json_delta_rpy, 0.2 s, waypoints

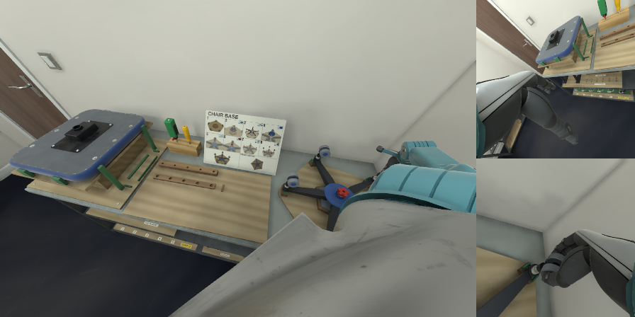R 84 -856 145, -5 1 -100, 8 -100 -1, 40, tips 15 19 124, 21 74 125, 4 75 125. L 366 422 349, 0 0 -100, -100 0 0, 96, tips 15 12 123, 21 -106 124, 4 -106 125. Base. Head -34 48. Camera 95 -44 720, 55 -37 -74, -56 -83 0

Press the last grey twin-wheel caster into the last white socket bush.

{"right": {"position": {"x": 0.0, "y": 0.0, "z": -6.0}, "grip": 0.26, "thumb": {"thumb_x": 4.0, "thumb_y": 45.0, "thumb_z": -19.0}, "index": {"index_x": -1.0, "index_y": -31.5, "index_z": -10.5}, "middle": {"middle_x": 1.0, "middle_y": -17.5, "middle_z": -5.0}}, "left": {"position": {"x": 0.1, "y": 0.0, "z": -0.1}}, "base": {"forward": 0.1, "left": 0.1, "turn_left": 0.0}, "head": {"pan": 0.1, "tilt": 0.0}}
